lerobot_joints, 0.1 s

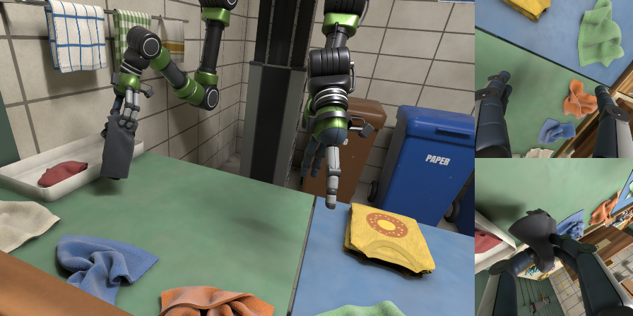R joints 9 6 125 -18 -107 -84, 545 -275 1016, 53 30 -79, 13 90 42, 7, tips 0 -23 144, 12 0 146, -12 2 146. L joints 2 16 111 -14 -81 -165, 614 270 1012, 13 5 -99, 93 34 14, 126, tips 0 75 145, 12 -74 147, -12 -74 147. Torso joints 656. Base. Camera 1111 264 1273, -86 -29 -43, -36 93 8
{"right_j1.pos": 9.2, "right_j2.pos": 5.6, "right_j3.pos": 125.3, "right_j4.pos": -17.7, "right_j5.pos": -106.8, "right_j6.pos": -83.9, "right_grip.pos": 6, "right_thumb_x.pos": 0.0, "right_thumb_y.pos": -23.3, "right_thumb_z.pos": 144.4, "right_index_x.pos": 11.5, "right_index_y.pos": -0.3, "right_index_z.pos": 146.0, "right_middle_x.pos": -11.5, "right_middle_y.pos": 1.7, "right_middle_z.pos": 145.9, "left_j1.pos": 1.7, "left_j2.pos": 16.2, "left_j3.pos": 110.8, "left_j4.pos": -14.0, "left_j5.pos": -80.8, "left_j6.pos": -165.2, "left_grip.pos": 100, "left_thumb_x.pos": 0.0, "left_thumb_y.pos": 75.2, "left_thumb_z.pos": 145.4, "left_index_x.pos": 11.5, "left_index_y.pos": -74.1, "left_index_z.pos": 146.5, "left_middle_x.pos": -11.5, "left_middle_y.pos": -74.1, "left_middle_z.pos": 146.5, "t1.pos": 656.3, "forward.pos": 0.0, "left.pos": 0.0, "turn_left.pos": 0.0}

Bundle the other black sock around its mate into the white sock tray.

{"right_j1.pos": 15.4, "right_j2.pos": 4.4, "right_j3.pos": 125.5, "right_j4.pos": -13.9, "right_j5.pos": -107.2, "right_j6.pos": -77.5, "right_grip.pos": 0, "right_thumb_x.pos": 0.0, "right_thumb_y.pos": -14.6, "right_thumb_z.pos": 141.7, "right_index_x.pos": 11.5, "right_index_y.pos": -7.2, "right_index_z.pos": 142.4, "right_middle_x.pos": -11.5, "right_middle_y.pos": -4.0, "right_middle_z.pos": 142.7, "left_j1.pos": 1.7, "left_j2.pos": 16.2, "left_j3.pos": 110.9, "left_j4.pos": -14.0, "left_j5.pos": -80.8, "left_j6.pos": -165.2, "left_grip.pos": 100, "left_thumb_x.pos": 0.0, "left_thumb_y.pos": 75.2, "left_thumb_z.pos": 145.4, "left_index_x.pos": 11.5, "left_index_y.pos": -74.1, "left_index_z.pos": 146.5, "left_middle_x.pos": -11.5, "left_middle_y.pos": -74.1, "left_middle_z.pos": 146.5, "t1.pos": 656.3, "forward.pos": 0.1, "left.pos": 0.0, "turn_left.pos": 0.0}
